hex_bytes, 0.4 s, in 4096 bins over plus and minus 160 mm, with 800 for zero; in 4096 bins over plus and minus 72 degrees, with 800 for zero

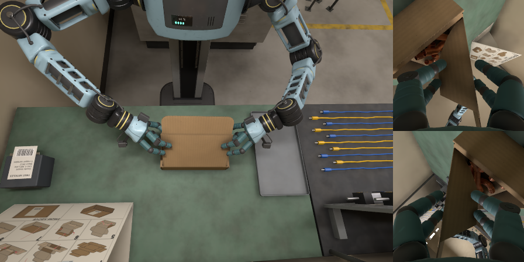R -67 647 169, 80 50 -32, -11 65 75, 41, tips 19 -31 131, 19 27 131, -19 34 130, -19 -34 131. L 147 648 170, -80 50 -34, -10 -65 -75, 43, tips 19 33 130, 19 -26 131, -19 -38 131, -19 33 131. Base. Camera 795, 6 95 31, 100 -6 0

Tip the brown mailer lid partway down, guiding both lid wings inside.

8A57B26F474C853876A5480080D80180080080080078A80180088E8098AB8496F18AE854780A318007E18038007F48098008598018007A2810800800800
